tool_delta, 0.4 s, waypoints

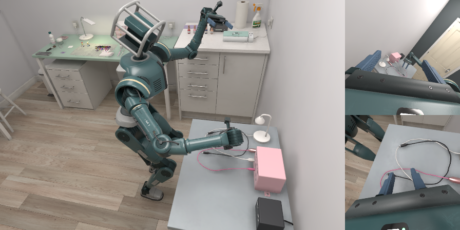R 178 853 775, -15 77 62, 97 -2 26, 44. L 253 475 1313, 32 7 -95, -89 -32 -32, 110. Base. Camera 962, -4 65 76, 100 7 0

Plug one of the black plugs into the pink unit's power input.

R502490512540498451500 L500500500 B500500500
